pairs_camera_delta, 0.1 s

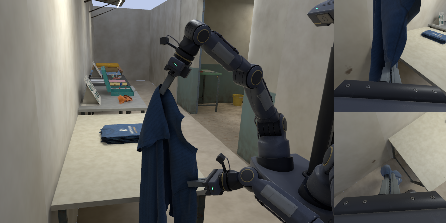R -14 -74 925, -50 81 31, 28 -18 94, 3. L 90 264 980, -82 19 54, 49 -24 84, 3. Base. Camera 706, 4 -97 -26

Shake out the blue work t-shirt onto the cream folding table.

R: position x=-13 y=+17 z=-2 rotation rx=-2.0 ry=-1.5 rz=-0.4 grip=-3 | L: position x=+19 y=+2 z=+0 rotation rx=-2.1 ry=-1.7 rz=-5.6 grip=-3 | base forward=+0 left=+0 turn_left=+0.0
